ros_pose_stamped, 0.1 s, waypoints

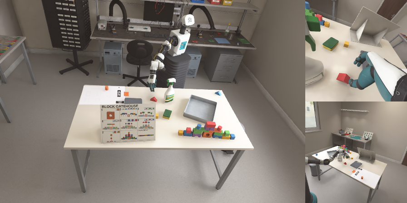R 530 -710 143, 16 13 -98, 60 -80 -1, 51, tips 15 13 124, 24 80 125, 6 80 125, -10 40 66, -21 39 59. Base. Camera 1738 -1679 1256, -60 48 -63, 56 82 10
pose: {position: {x: 0.5298, y: -0.7104, z: 0.1428}, orientation: {x: -0.943, y: -0.316, z: -0.096, w: 0.036}}
gripper: {position: 0.0514}
thumb: {thumb_x: 0.0149, thumb_y: 0.0134, thumb_z: 0.1244}
index: {index_x: 0.0238, index_y: 0.0797, index_z: 0.1254}
middle: {middle_x: 0.0062, middle_y: 0.0799, middle_z: 0.1254}
ring: {ring_x: -0.0101, ring_y: 0.0403, ring_z: 0.0658}
little: {little_x: -0.0211, little_y: 0.0391, little_z: 0.0593}
base: {forward: 0.0000, left: 0.0000, turn_left: 0.000}

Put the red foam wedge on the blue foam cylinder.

pose: {position: {x: 0.5329, y: -0.7049, z: 0.0942}, orientation: {x: -0.947, y: -0.308, z: -0.089, w: 0.034}}
gripper: {position: 0.0519}
thumb: {thumb_x: 0.0150, thumb_y: 0.0135, thumb_z: 0.1244}
index: {index_x: 0.0238, index_y: 0.0803, index_z: 0.1253}
middle: {middle_x: 0.0061, middle_y: 0.0804, middle_z: 0.1253}
ring: {ring_x: -0.0101, ring_y: 0.0403, ring_z: 0.0657}
little: {little_x: -0.0212, little_y: 0.0392, little_z: 0.0587}
base: {forward: -0.0003, left: 0.0001, turn_left: -0.001}
